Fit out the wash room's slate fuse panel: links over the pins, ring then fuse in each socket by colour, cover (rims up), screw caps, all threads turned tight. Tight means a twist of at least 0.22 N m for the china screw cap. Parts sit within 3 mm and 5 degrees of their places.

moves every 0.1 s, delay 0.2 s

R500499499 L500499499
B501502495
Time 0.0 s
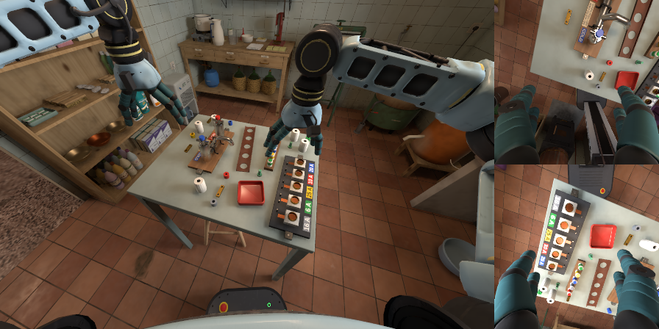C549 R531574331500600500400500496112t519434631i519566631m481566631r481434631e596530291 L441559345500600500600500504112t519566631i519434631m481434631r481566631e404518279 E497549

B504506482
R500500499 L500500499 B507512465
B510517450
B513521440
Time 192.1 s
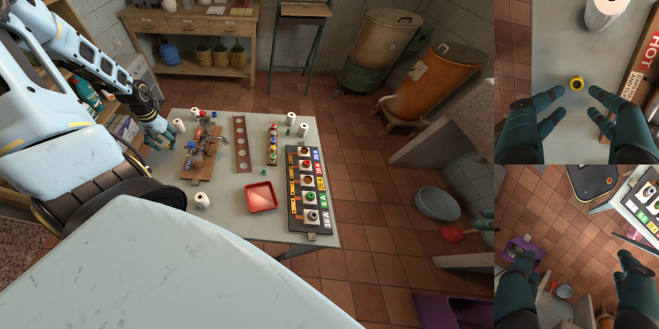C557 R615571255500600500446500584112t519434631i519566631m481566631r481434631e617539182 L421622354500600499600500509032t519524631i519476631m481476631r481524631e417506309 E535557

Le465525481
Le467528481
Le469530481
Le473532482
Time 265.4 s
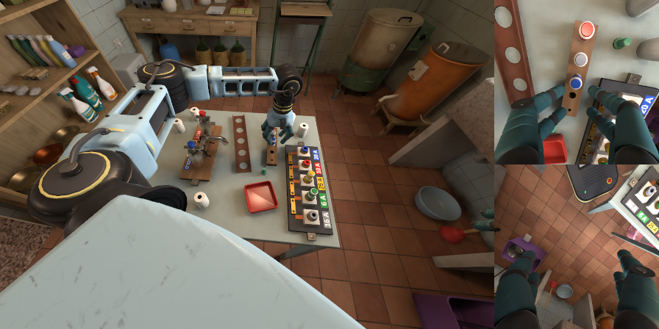C557 R615571254500600500446500584112t519434631i519566631m481566631r481434631e617539181 L528615356500600500600500509031t518524631i519476631m481477631r481523631e453554338 E535557

L499515499
L499514499
L499512499
L499509499
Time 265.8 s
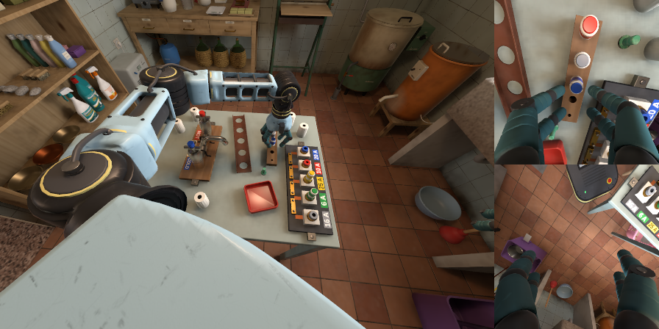C557 R615571254500600500446500584112t519434631i519566631m481566631r481434631e617539181 L528621355500600500600500509031t518524631i519476631m481477631r481523631e454556338 E535557

hold
hold
hold
hold
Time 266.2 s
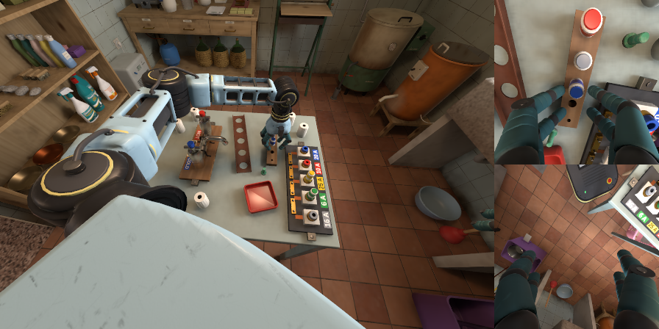C557 R615571254500600500446500584112t519434631i519566631m481566631r481434631e617539181 L528623355500600500600500509031t518524631i519476631m481477631r481523631e454557337 E535557

Lt500494500i500506500m500505500r500495500
hold
Lt500494500i500506500r500495500
Lt500496500i500505500m500505500r500495500
Lt500496499i500505499m500504499r500495499
Lt500493497i500511496m500510497r500490496
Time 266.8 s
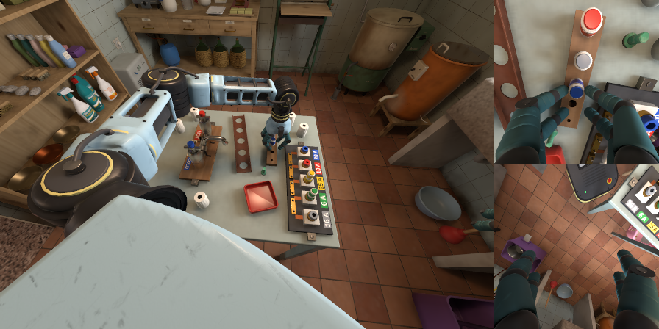C557 R615571254500600500446500584112t519434631i519566631m481566631r481434631e617539181 L528623355500600500600500509019t518517632i519482632m481482631r481518631e454557337 E535557

Lt500490496i500515494m500512495r500487495
Lt500493497i500512495m500508497r500492497
Lt500493498
Li500510496m500500501r500501500
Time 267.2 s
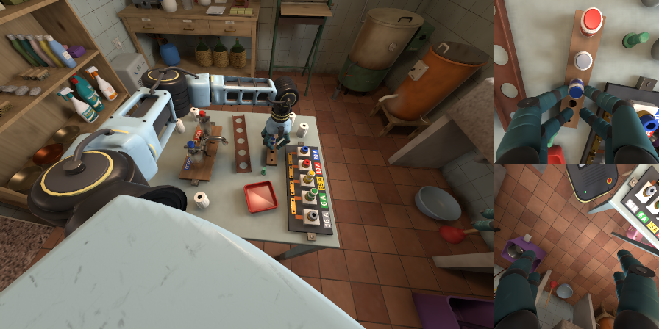C557 R615571254500600500446500584112t519434631i519566631m481566631r481434631e617539181 L528623355500600500600500509016t518515631i519483631m481492628r481508628e454557337 E535557

Lt500494498i500509497m500498501r500502501
L499498499t500495498i500508497r500502501
L499496499t500496499i500507498m500497501r500503501
L499493500m500497501r500503501
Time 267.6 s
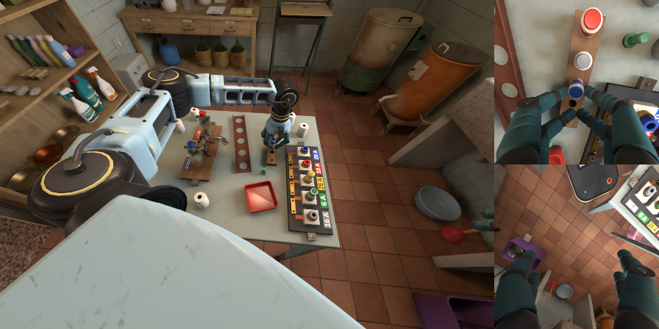C557 R615571254500600500446500584112t519434631i519566631m481566631r481434631e617539181 L528623355500600500600500509016t518516631i519483631m481491628r481508628e454557337 E535557

L499488500
L499483500r500501501
L499480499
L499482499
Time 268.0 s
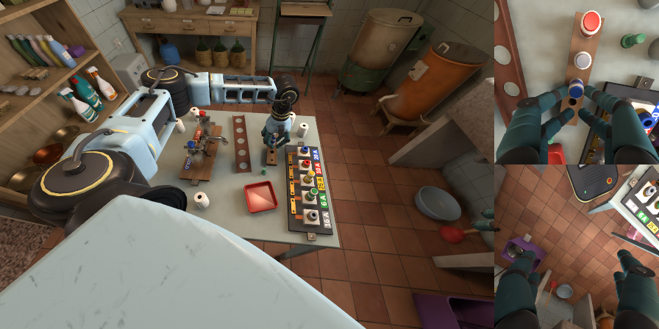C557 R615571254500600500446500584112t519434631i519566631m481566631r481434631e617539181 L528620355500600500600500509017t518516631i519483631m481489629r481510629e453555338 E535557

L499486499
hold
Li500506498r500501500
Lt500496499m500499500
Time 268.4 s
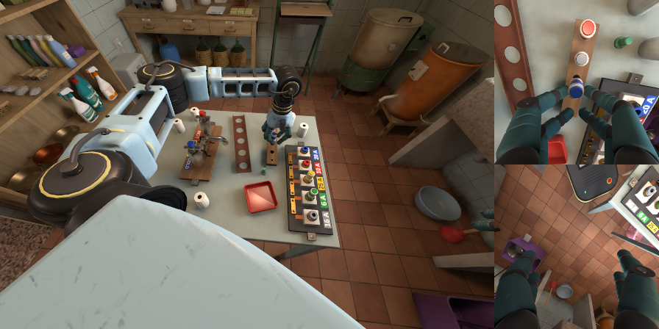C557 R615571254500600500446500584112t519434631i519566631m481566631r481434631e617539181 L528614355500600500600500509017t518516631i519483631m481489629r481511629e453554338 E535557

hold
hold
L504496497
L511492494
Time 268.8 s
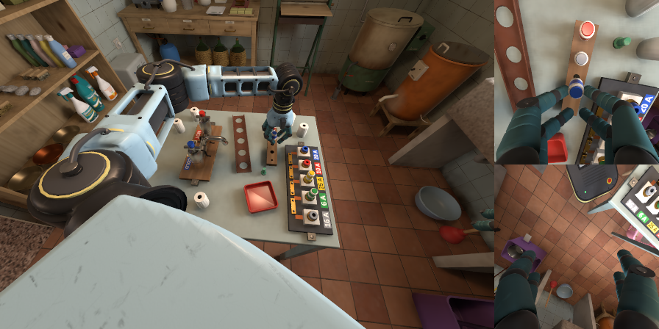C557 R615571254500600500446500584112t519434631i519566631m481566631r481434631e617539181 L528614355500600500600500509017t518516631i519483631m481488629r481512629e453554338 E535557

L522485489i500507498r500499500
L533480484m500501500e531491499
L544479479e544489497
L551483475
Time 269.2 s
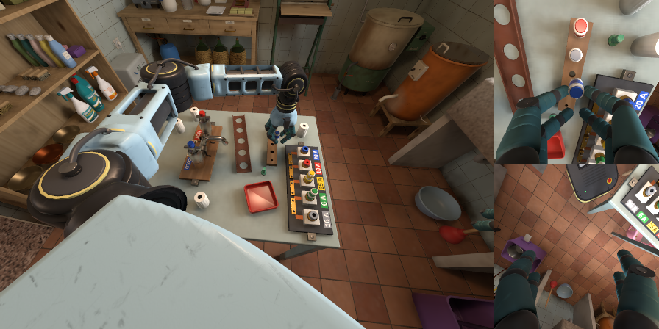C557 R615571254500600500446500584112t519434631i519566631m481566631r481434631e617539181 L533611353500600500600500509017t518516631i519483631m481488629r481511629e459552338 E535557

L551492475501500500500
L545501478i500506499m500498501r500501501
L532508484t500497499i500505499r500502501
L519510489r500502500
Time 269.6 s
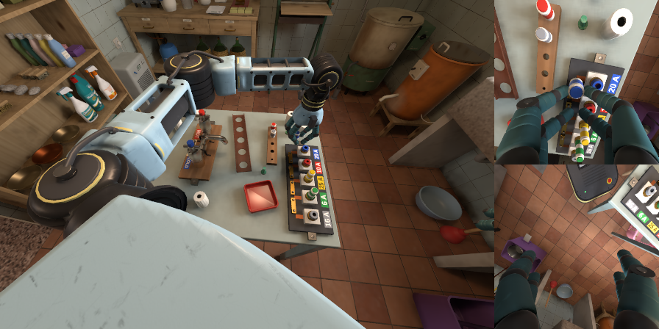C557 R614570254500600500446500584112t519434631i519566631m481566631r481434631e616538182 L550605345499600500600501509017t518516631i519483631m481488629r481511629e476549335 E535557

L508507494t500498499i500504498m500498500r500502500
L502503498i500504499m500498501r500502501
hold
Lt500495499i500508498m500503499r500497499
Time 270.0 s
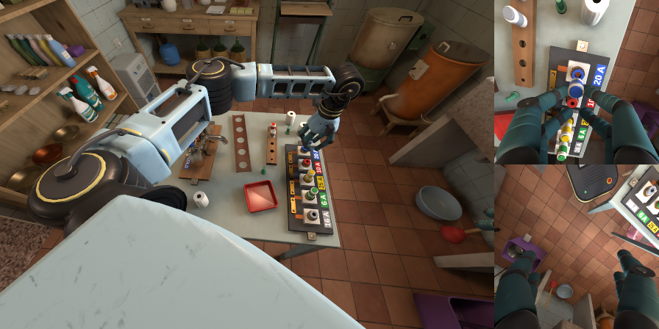C557 R614570254500600500446500584112t519434631i519566631m481566631r481434631e616538182 L557608342500600500600500509018t518516631i519482631m481486630r481513630e481550333 E535557

Lt500494498i500510496m500505498r500494497
Li500510497r500495498
Lt500495499i500508498m500501500r500499500
Lt500496499i500507498r500502501
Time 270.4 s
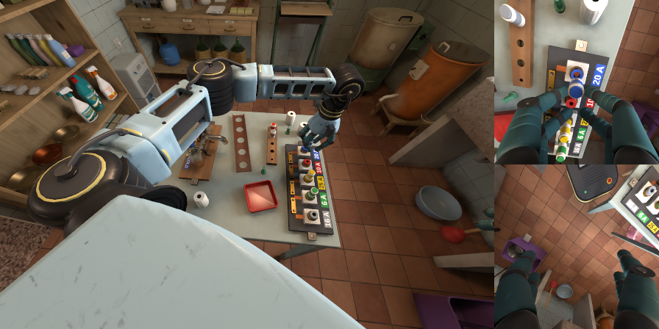C557 R614570254500600500446500584112t519434631i519566631m481566631r481434631e616538182 L557608342500600500600500509016t518516631i519483631m481488629r481510629e481550333 E535557

Li500506498m500498501r500503501
Lt500497499i500505498m500497501r500503501
Lr500503501
Lt500498500i500504499m500497501
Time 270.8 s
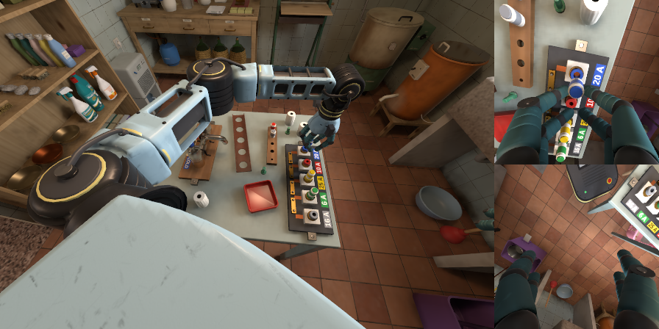C557 R614570254500600500446500584112t519434631i519566631m481566631r481434631e616538182 L557608342500600500600500509017t518516631i519483632m481488630r481512630e481550333 E535557

hold
Lr500502500
Li500503499
Lm500499500
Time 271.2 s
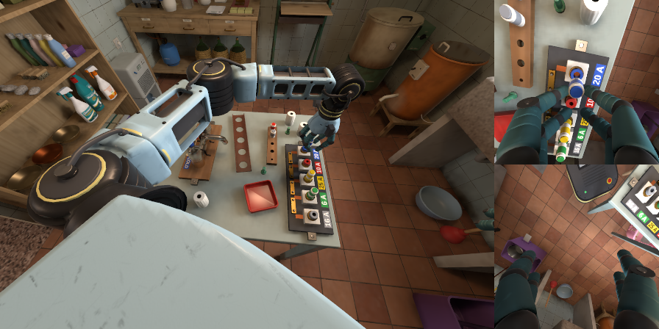C557 R614570254500600500446500584112t519434631i519566631m481566631r481434631e616538182 L557608342500600500600500509018t518516632i519482632m481485631r481514630e481550333 E535557

L498499500t500498499
hold
Lm500499500
hold
Lt500497499i500506499m500502500r500498500
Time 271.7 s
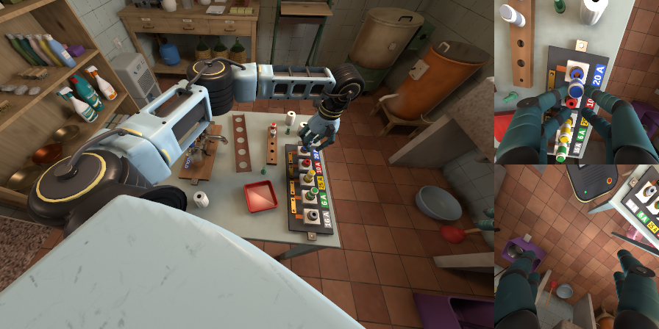C557 R614570254500600500446500584112t519434631i519566631m481566631r481434631e616538182 L557608342500600500600500509018t518516632i519482632m481484631r481515630e481550333 E535557

Lt500496499i500507498m500503499r500497499
Li500508498m500504499r500496499
Li500506498m500502500r500498500
Li500505498m500499500r500501500
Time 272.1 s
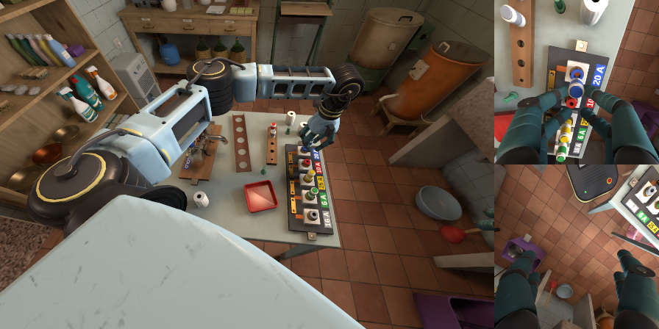C557 R614570254500600500446500584112t519434631i519566631m481566631r481434631e616538182 L557608342500600500600500509017t518516632i519483632m481487630r481512630e481550333 E535557

Lt500497499i500504498
hold
L499500501t500498499i500504499m500498500r500502501
L498501503
L498502504t500497499i500506499m500501500r500499500
